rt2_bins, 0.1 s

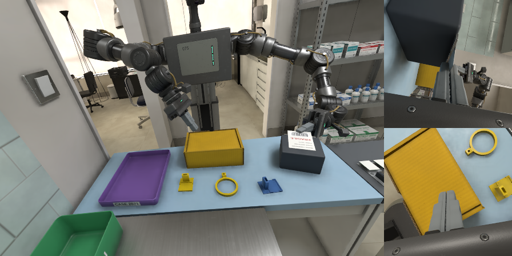R 584 -41 157, 18 47 -87, 94 -35 0, 0. L 564 357 76, 48 -88 0, 0 0 100, 0. Base. Camera 1136 12 464, -87 -10 -49, -3 99 -14

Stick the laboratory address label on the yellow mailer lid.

0 128 128 128 128 128 128 244 125 126 136 128 128 128 251 128 128 128
